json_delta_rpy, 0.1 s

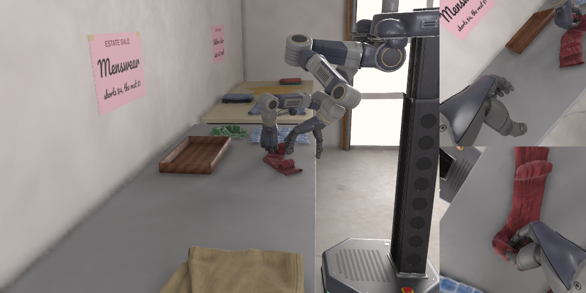R 472 -61 814, -8 -79 -61, 6 61 -79, 3, tips 15 40 123, 21 58 125, 4 59 124, -13 55 121, -27 56 109. L 363 396 932, 8 -3 -100, -93 36 -8, 76, tips 15 -1 124, 21 -93 126, 4 -92 125, -13 -92 122, -27 -91 109. Base. Camera 422 1674 1357, 17 -94 -30, -99 -16 -5

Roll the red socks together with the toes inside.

{"right": {"position": {"x": 0.5, "y": 2.1, "z": -0.8}, "rotation": {"roll": -1.7, "pitch": 0.0, "yaw": 0.4}, "grip": 0.00}}
